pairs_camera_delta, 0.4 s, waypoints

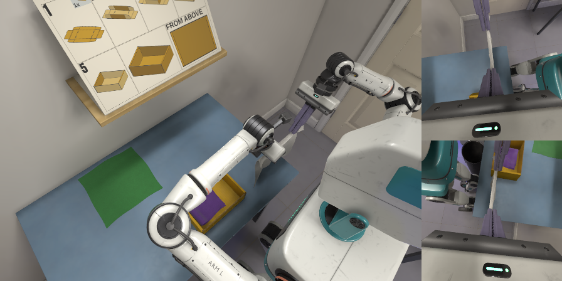R 301 -40 917, -33 72 61, -66 -64 39, 2. L 191 41 861, 29 26 92, 67 64 -39, 2. Base. Camera 969, 2 -54 -84

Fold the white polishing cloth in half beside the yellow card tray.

R: position x=+4 y=+3 z=-2 rotation rx=-0.1 ry=+0.0 rz=-0.1 grip=-2 | L: position x=+4 y=+2 z=-1 rotation rx=+0.0 ry=+0.1 rz=+0.0 grip=-2
